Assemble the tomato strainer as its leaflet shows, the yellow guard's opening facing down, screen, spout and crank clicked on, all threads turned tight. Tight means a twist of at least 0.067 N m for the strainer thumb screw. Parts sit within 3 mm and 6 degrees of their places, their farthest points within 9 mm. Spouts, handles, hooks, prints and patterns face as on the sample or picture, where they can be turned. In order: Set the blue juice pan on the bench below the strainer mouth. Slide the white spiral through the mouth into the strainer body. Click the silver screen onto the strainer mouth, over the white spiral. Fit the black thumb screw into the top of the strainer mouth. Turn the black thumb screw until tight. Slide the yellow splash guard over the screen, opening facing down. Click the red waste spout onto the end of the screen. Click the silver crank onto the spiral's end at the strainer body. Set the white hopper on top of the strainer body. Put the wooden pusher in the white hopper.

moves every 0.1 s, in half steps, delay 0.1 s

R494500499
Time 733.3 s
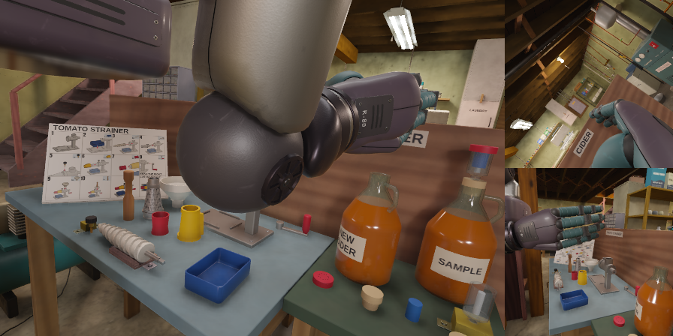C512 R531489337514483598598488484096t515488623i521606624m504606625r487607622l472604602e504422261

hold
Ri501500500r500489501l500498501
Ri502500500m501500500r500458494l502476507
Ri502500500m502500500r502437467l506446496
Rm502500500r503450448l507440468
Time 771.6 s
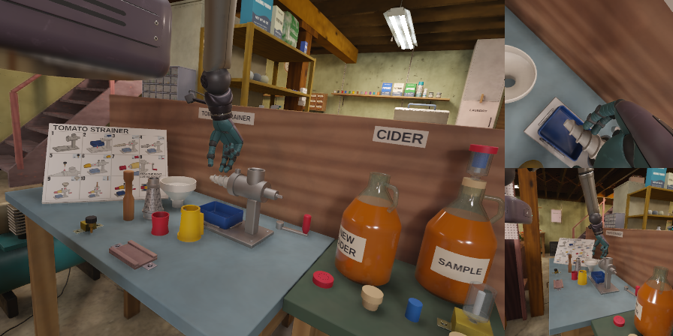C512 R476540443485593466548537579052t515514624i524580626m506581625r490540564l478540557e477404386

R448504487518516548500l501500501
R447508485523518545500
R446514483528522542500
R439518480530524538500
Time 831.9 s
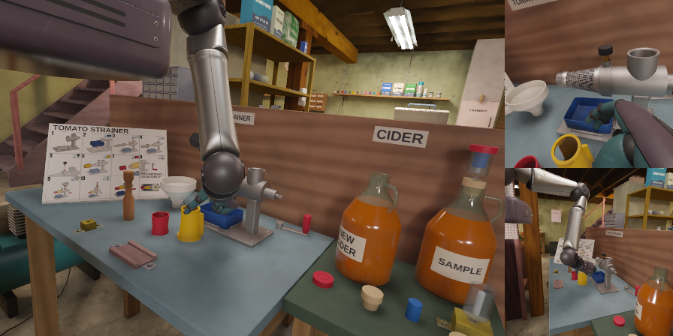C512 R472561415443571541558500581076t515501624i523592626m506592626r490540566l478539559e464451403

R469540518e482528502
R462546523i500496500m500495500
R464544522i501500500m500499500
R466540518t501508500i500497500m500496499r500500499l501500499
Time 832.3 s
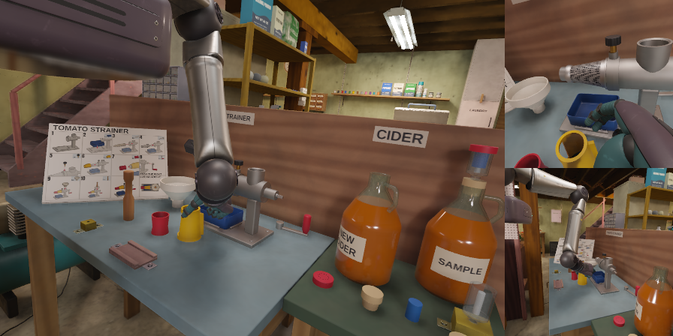C512 R469566417442571541558500581065t515507624i523588626m506587626r490540566l478539559e462454403

R479526512t500503501i500499500m500498500r500500501l501500500
Rt500499500i500498500m501500500
Rt500496500m500502500r500500501
Rt500503500i500496500m500495500
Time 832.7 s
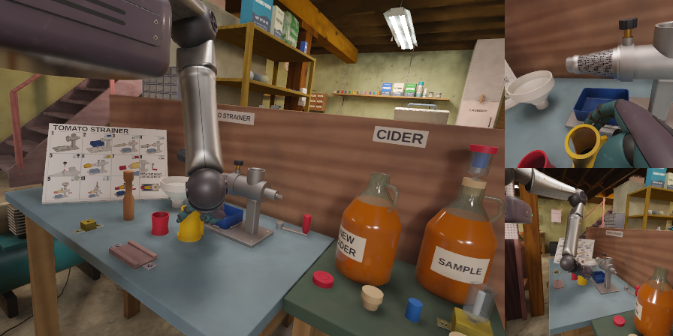C512 R465571420442570542558500581060t515511625i524586626m506585625r490540566l479539559e460457403

R498502497i500496500m500495500
Ri500496500m500495500
Rt500504500i500495500m500495500
Rt500504500i500495500m500495500
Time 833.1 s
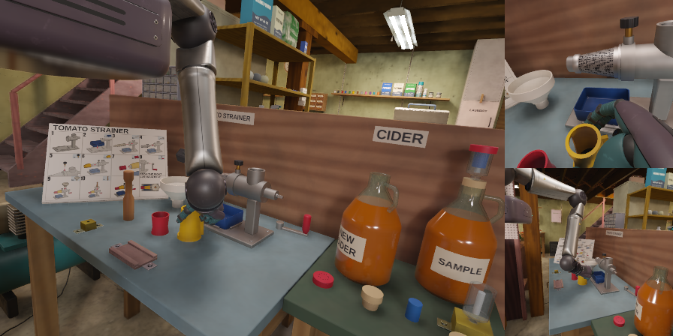C512 R464571420443571541558500581054t515513625i524582626m507581625r490540567l479539559e459457403

Rt500499500i500495500m500499500
Ri500494500m500501500
Ri500494500
Rt500505499i500499499m500497499r500500499
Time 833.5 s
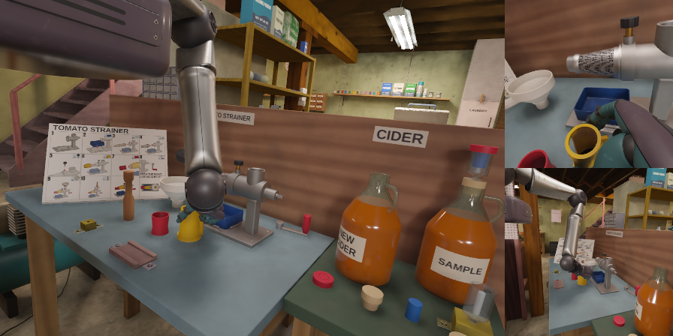C512 R464571420443571541558500581050t515512625i524576626m507579626r490540567l479539559e459457403

Rt501515498i499497499m500493498r500500497l500500498
Rt501522497i499493499m499490498
Rt501521497i499490499m499490498r500500497l501500497
Ri499488498m500489498r500500497
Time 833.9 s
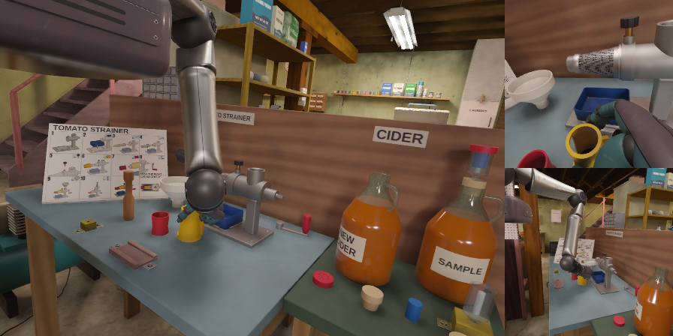C512 R464571420443571541558500581047t515515624i524576625m506578625r490540564l479539558e459457403

Rr500500497l501500498
Ri499489498r500500497l500500498
Rt501521496r500500497l500500498
hold
Ri499490498r500501497l500501498
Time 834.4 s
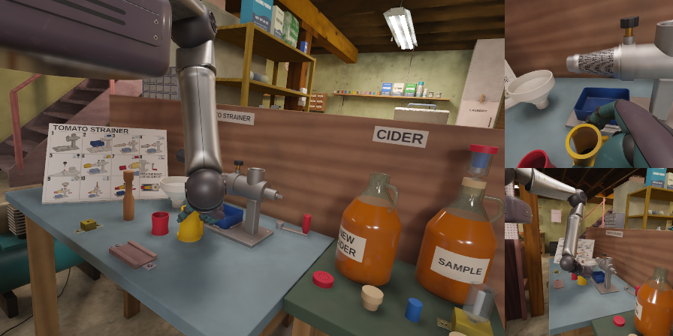C512 R464571420443571541558500581046t515515624i524575625m507577625r490540560l479539554e459457403

hold
R499498498
R497478499502500496500r499501499l500501499
R497454502504500492500
R494434509510500479500e472446509
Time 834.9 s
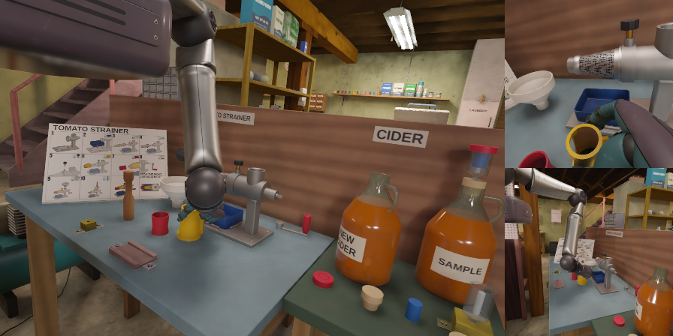C512 R464569420443571542558499581046t515515624i524575625m507577625r490541557l478541552e459457403

R490426514517500467500r500501499l500501499e456446510
R488426518520500458500e446450509
R484428520522502454500
R484434520522504454500
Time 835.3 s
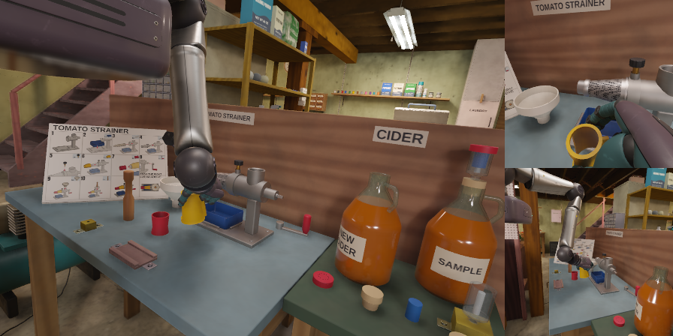C512 R464558423456576548557483581046t515515624i524575625m507577625r490542556l478542551e453448405

R486438519521506452500
R485442517520508451500
R486444519517508450500e438468498
R483448521516512451500
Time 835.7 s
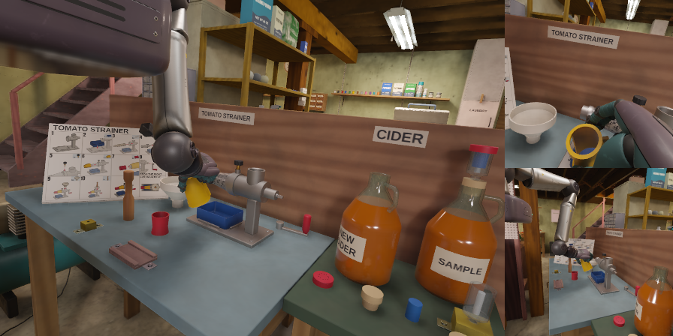C512 R462548427478579557551460576046t515515624i524575625m507577625r490542556l478542551e443442406

R484450523513514451500
R482452527513516451500
R483454528511518452500
R481456532508520451500
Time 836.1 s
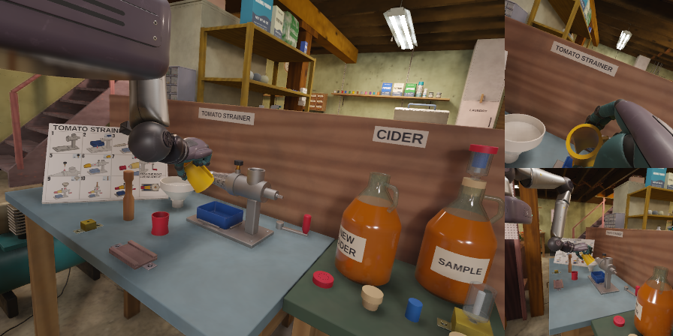C512 R461540432503577563543442569046t515515624i524575625m507577625r490542556l478542551e432437404

R481458537505524453500
R479462540502526453500
R478466543499528455500
R475468550496530457500
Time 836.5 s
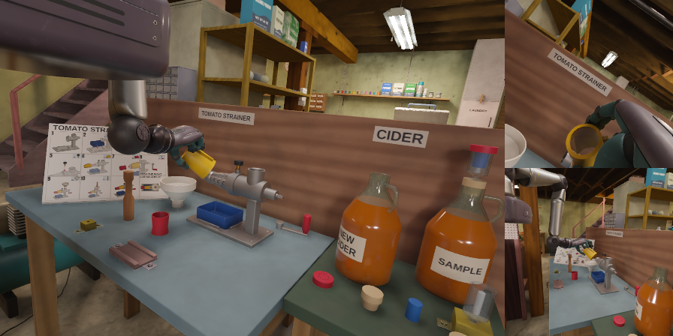C512 R459533438530571564535430562046t515515624i524575625m507577625r490542556l478542551e423432402

R476472554492534459500
R475476560488536464500
R475482564485538467500
R474490570480538470500
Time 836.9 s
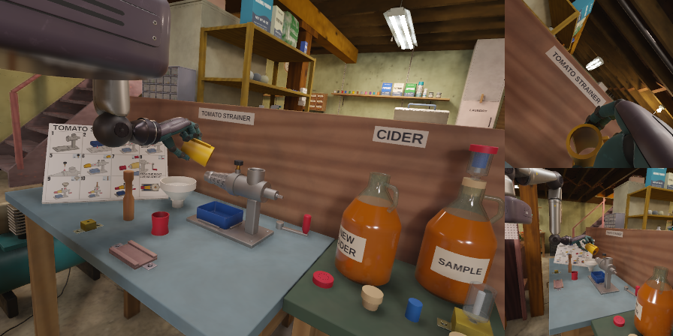C512 R457529447555564553530425560046t515515624i524575625m507577625r490542556l478542551e416428399

R475500572475540473500
R477518570471538478500
R478538565467538483500
R485558553465536490500
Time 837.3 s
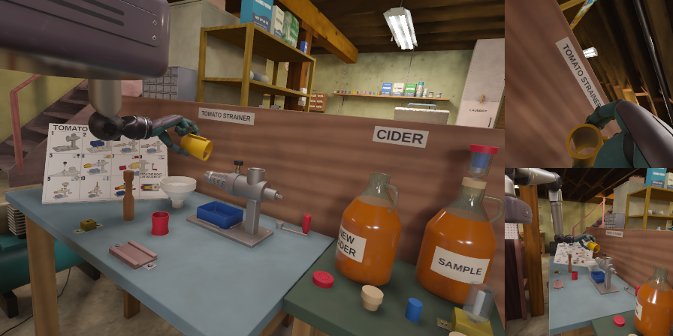C512 R453529458573561531532429563046t515515624i524575625m507577625r490542556l478542551e413429399

R489574541462536494500
R496588527458534499500
R506596516459530503500
R530586495464522504500
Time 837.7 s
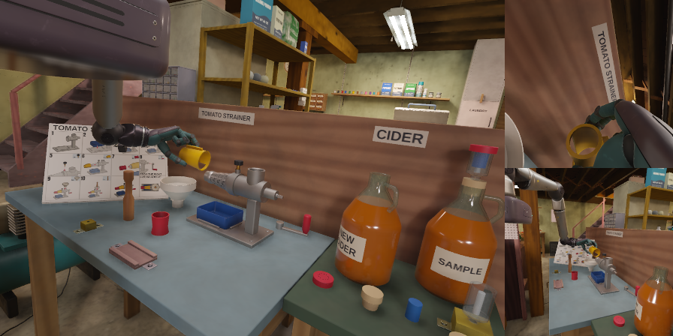C512 R452540464579561504542441569046t515515624i524575625m507577625r490542556l478542551e415441401

R552568473474516505500
R568542457
R566522454
R549508462
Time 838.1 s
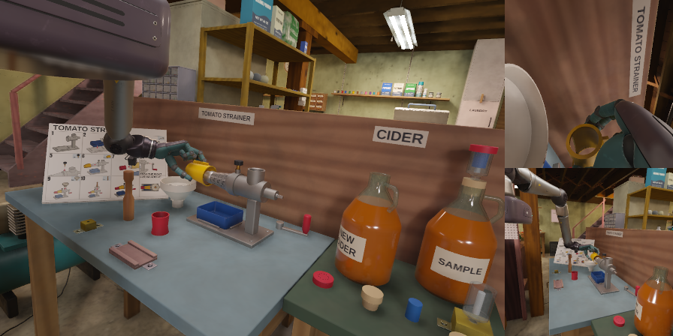C512 R459551460577562488550452572046t515515624i524575625m507577625r490542556l478542551e421451403

hold
hold
hold
hold
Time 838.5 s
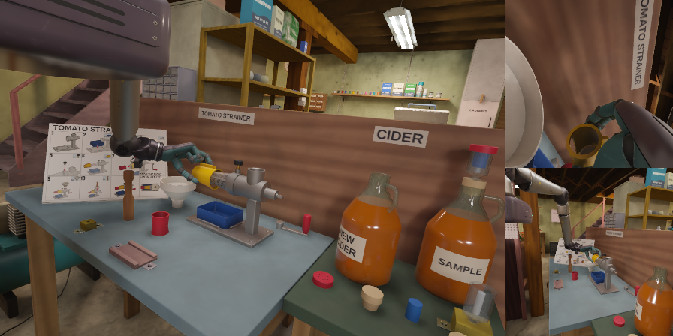C512 R464551457577562488550452572046t515515624i524575625m507577625r490542556l478542551e424449404

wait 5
R515498483499502498500
R530498473498504497500
R540498466
R540500466498502497500e522514504
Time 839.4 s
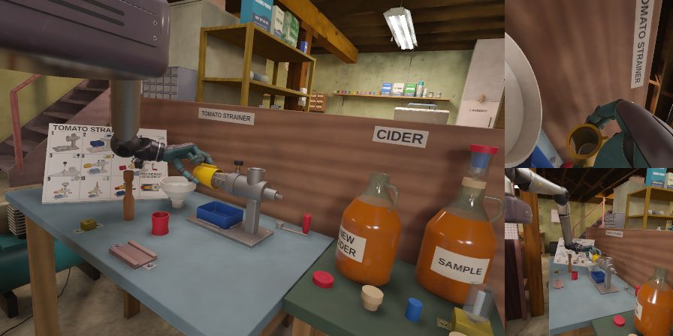C512 R466551456578562487550452572046t515515624i524575625m507577625r490542556l478542551e424448404

R537500468e519512504
R535500470
R534500472
R534500472500502500500
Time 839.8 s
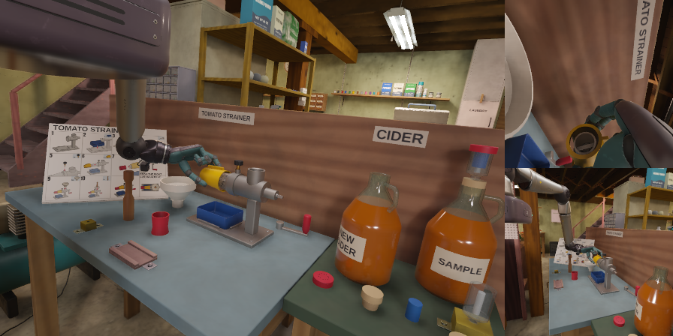C512 R472551451578561486550452572046t515515624i524575625m507577625r490542556l478542551e426447404

R524500479
hold
hold
hold
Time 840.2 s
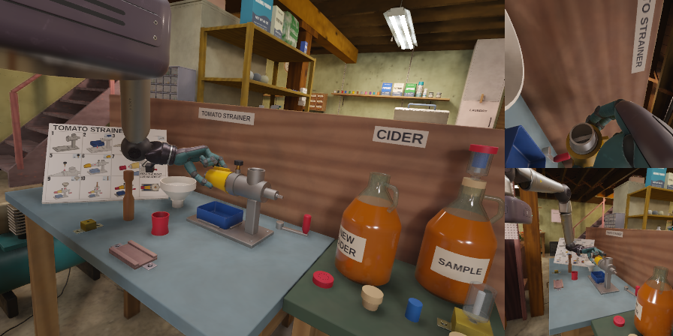C512 R476551448578561486550452572046t515515624i524575625m507577625r490542556l478542551e427446404

hold
R499502496
R499504496
hold
Rt501516498i499493499m499491498r500501500
Rt500505500i500497500m500497500
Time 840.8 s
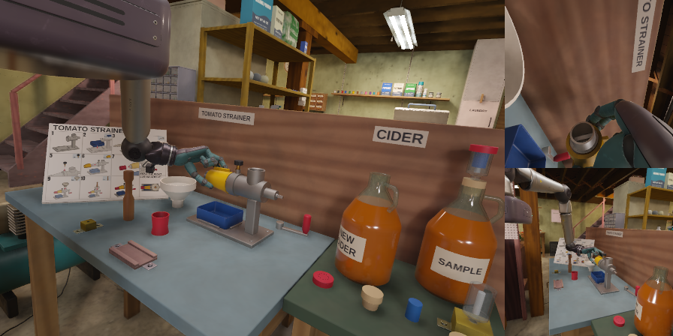C512 R476551448578561485550452572046t515515624i524575625m507577625r490542556l478542551e428446404

Rt500499500i500501500m500501500r500499500
Rt500497500i500503500m500503500r500499500
Rt500497500i500504500m500504500
hold
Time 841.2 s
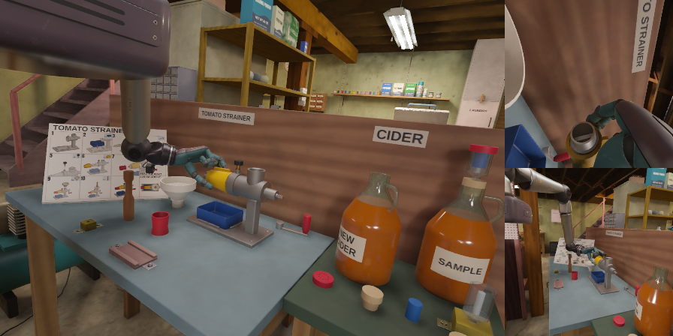C512 R476551448578560486550452572050t515513625i524577626m507579625r490542556l478542551e428446404

R498498497t500495500i500507500m500505500r500500501l500499501
R483488499i500507500m500505500r500498503
R465474502t500498500i500505500m500503500r500499506l501498505
R448464494508504504500r500499504l501499503
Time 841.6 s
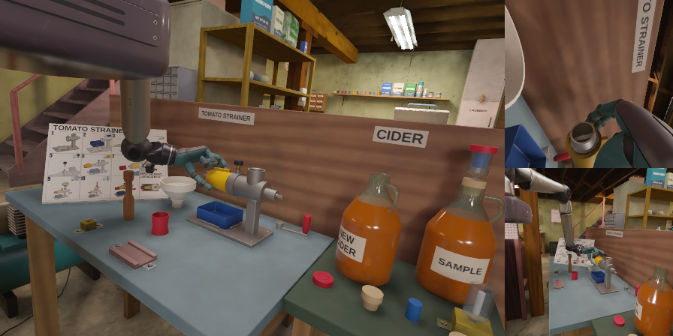C512 R476551448578561485550452572061t515508625i524584626m507584625r490541557l478541552e427446404

R437462482514506510500r500500503l501499506
R441468465522510519500r500500502
R448480451529514526500r500500502l500499504
R456490445534516530500r500500502
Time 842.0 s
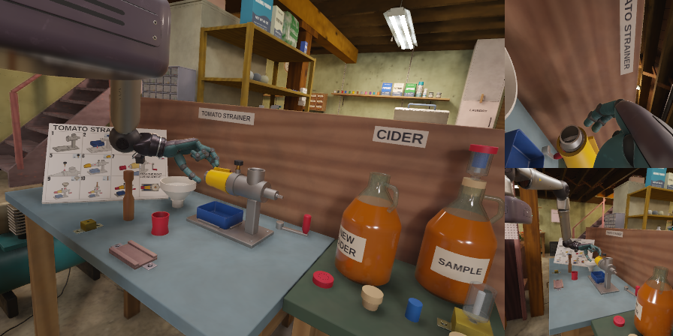C512 R467545447575565487554450568063t515508625i524585626m507585625r490540562l479539558e424440403

R464500442537518533500r500500502
R469506446537518533500r500500502
R472510447538518535500
R474512450537518533500
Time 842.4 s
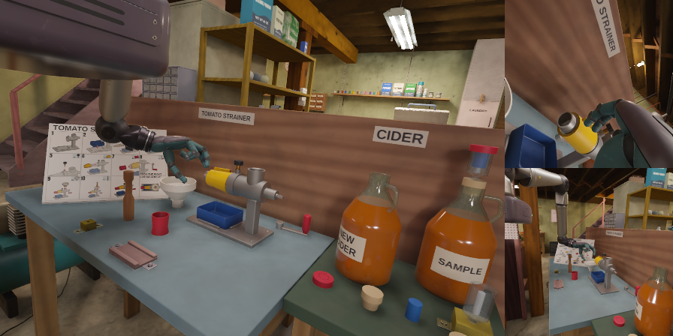C512 R460545439562578495568449553063t515508625i524586626m507585625r490540565l478539560e425433403

R477514451537518533500
R478516452537518533500
R479518454538518535500
R477522455538516535500e521498503
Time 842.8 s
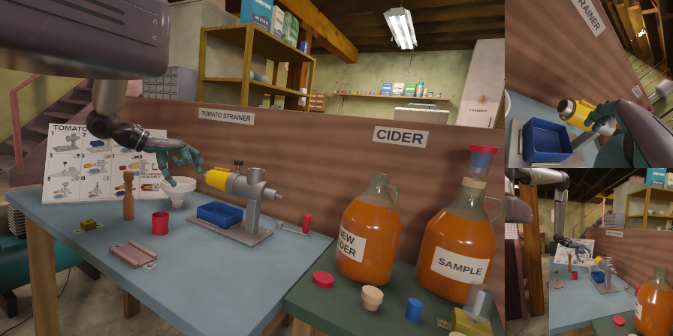C512 R456547433547588506581454536063t515508625i524586626m507585625r490540566l478539560e427429402

R479522454537518533500
R479524454537518533500
R479526454537518533500
R479530454537518533500
